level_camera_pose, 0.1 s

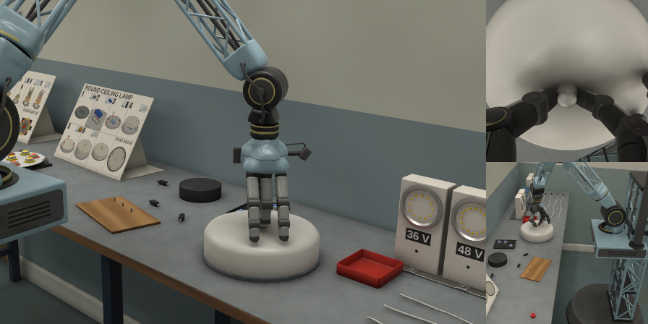R 52 473 1262, 0 100 1, 13 1 -99, 19, tips 0 -22 175, 30 96 176, 0 20 178, -30 95 177. Camera 570, 1 27 96, 100 -2 0
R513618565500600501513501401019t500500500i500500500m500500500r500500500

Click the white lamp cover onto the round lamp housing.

R513619565500600501513501401004t500521491m500469485r500501499
